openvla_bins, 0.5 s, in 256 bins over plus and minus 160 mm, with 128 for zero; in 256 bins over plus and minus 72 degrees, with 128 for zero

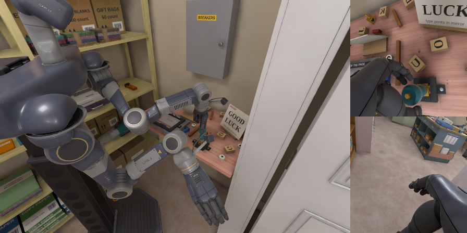R 128 279 531, 38 77 52, 32 42 -85, 96, tips 15 -12 123, 21 106 124, 4 106 125, -13 107 122, -28 104 102. L 146 66 856, -3 96 26, -20 25 -95, 50, tips 15 -14 124, 24 -79 125, 6 -79 125, -10 -40 66, -21 -39 60. Base. Camera 672, -4 -82 -58

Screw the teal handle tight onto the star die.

128 128 128 128 128 128 255 128 128 128 128 128 128 128 128 128 128 128 128 128 128 128 126 129 128 124 50 73 134 128 128 128 128 128 128 128 128 128 128 128 128 128 128 128 128 128 128
